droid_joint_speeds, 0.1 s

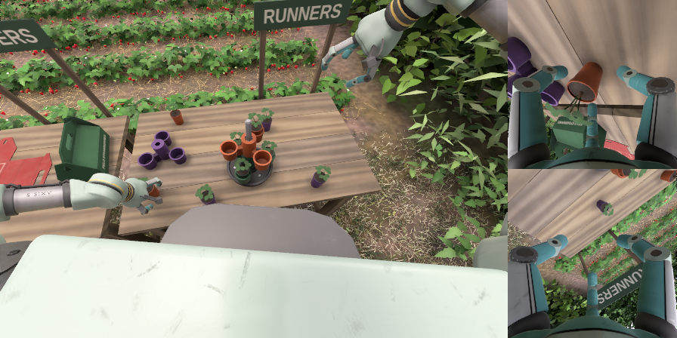R joints 92 44 -75 92 118 -96 35, 605 -198 405, 33 30 -89, 67 60 45, 82, tips 0 -49 147, 42 24 147, -42 24 147. L joints 44 78 -94 123 41 -64 110, 333 423 55, 35 12 -93, -88 -30 -37, 81, tips 0 49 147, 42 -24 147, -42 -24 147. Torso joints 475. Base. Camera 92 6 714, 49 4 -87, 7 -100 0

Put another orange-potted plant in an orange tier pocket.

[0.00, 0.00, 0.00, 0.00, 0.00, 0.00, 0.00, 0.42, 0.000, 0.000, 0.000, 0.000, 0.000, 0.000, 0.000, 0.000, 0.000, 0.00, 0.00, 0.00, 0.00, 0.00, 0.00, 0.00, 0.48, 0.000, 0.000, 0.000, -0.078, 0.049, -0.001, 0.093, 0.052, 0.000, 0.000, 0.000, 0.000, 0.00]
